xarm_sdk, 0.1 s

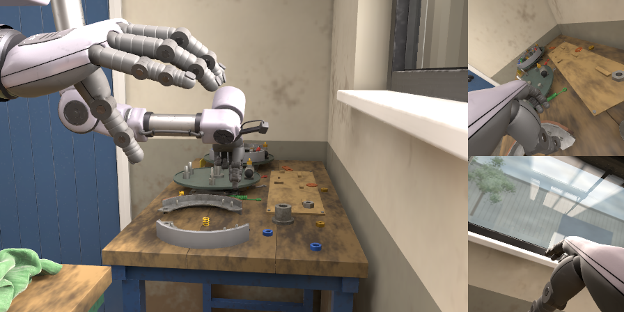R 380 -256 310, 70 26 -67, 71 -17 68, 96, tips 15 -12 123, 26 105 124, 5 106 125, -16 106 122, -40 102 103. L 371 405 80, 0 0 -100, 10 -100 0, 54, tips 15 -12 124, 24 -81 125, 5 -81 125, -11 -40 66, -27 -38 59. Base. Camera 485 -652 346, -11 98 -19, 99 11 0
right.set_servo_cartesian([380.4, -255.7, 309.8, 134.4, -17.8, 93.9])
right.set_gripper_position(850)
right.move_thumb(15.0, -12.1, 123.1)
right.move_index(25.9, 105.4, 124.4)
right.move_middle(5.0, 106.3, 125.3)
right.move_ring(-16.1, 106.2, 121.7)
right.move_little(-39.7, 102.0, 103.2)
left.set_servo_cartesian([371.3, 405.5, 79.8, 180.0, 0.0, 5.7])
left.set_gripper_position(477)
left.move_thumb(14.9, -12.4, 124.4)
left.move_index(23.6, -81.4, 125.1)
left.move_middle(5.0, -81.2, 124.8)
left.move_ring(-11.3, -40.0, 66.1)
left.move_little(-27.1, -37.8, 59.4)
base.move(0.0, 0.0, 0.0)

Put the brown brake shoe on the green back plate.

right.set_servo_cartesian([380.8, -255.7, 310.0, 134.4, -17.8, 93.9])
left.set_servo_cartesian([371.8, 405.4, 80.0, 179.9, -0.1, 5.7])
left.set_gripper_position(480)
left.move_thumb(15.1, -12.8, 124.4)
left.move_index(23.6, -82.1, 125.3)
left.move_middle(5.0, -82.1, 125.3)
left.move_ring(-11.3, -40.3, 66.5)
left.move_little(-27.1, -37.9, 60.0)
base.move(-48.9, 13.1, 0.0)
